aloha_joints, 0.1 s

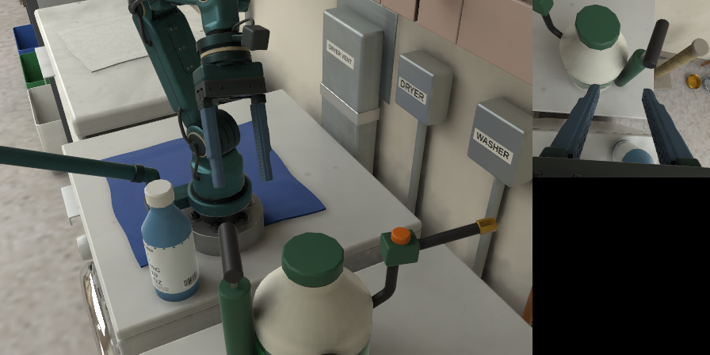R joints -24 -34 117 -24 68 -156, 224 -35 282, 58 -15 -80, 0 -98 18, 52. Camera 770 -227 702, -74 31 -59, 41 91 -4
[-0.422, -0.587, 2.047, -0.414, 1.182, -2.718, 0.65]

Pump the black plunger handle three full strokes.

[-0.282, -0.528, 2.040, -0.511, 1.011, -2.544, 0.65]
